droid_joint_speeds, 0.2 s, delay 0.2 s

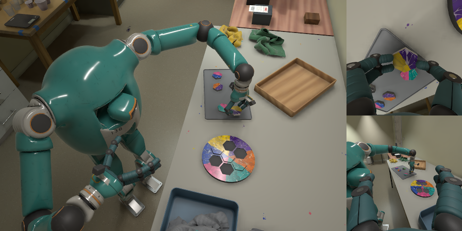R joints 39 43 8 115 124 -75 51, 377 -124 343, -5 100 -7, 100 5 4, 126, tips 0 -75 146, 12 74 147, -12 74 147. L joints 51 79 -43 99 -96 87 -79, 441 412 47, 0 1 -100, -33 -95 -1, 42, tips 0 31 130, 12 -28 131, -12 -27 131. Torso joints 476. Base. Camera 705 -303 937, -43 45 -78, 78 62 -6

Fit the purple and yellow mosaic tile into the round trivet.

[0.00, 0.00, 0.00, 0.00, 0.00, 0.00, 0.00, 0.00, 0.000, 0.000, 0.000, 0.000, 0.000, 0.000, 0.000, 0.000, 0.000, 0.21, -0.35, -0.05, -0.05, -0.15, 0.18, 1.64, 0.79, 0.000, 0.000, 0.000, 0.000, 0.000, 0.000, 0.000, 0.000, 0.000, 0.000, 0.000, 0.000, 0.00]
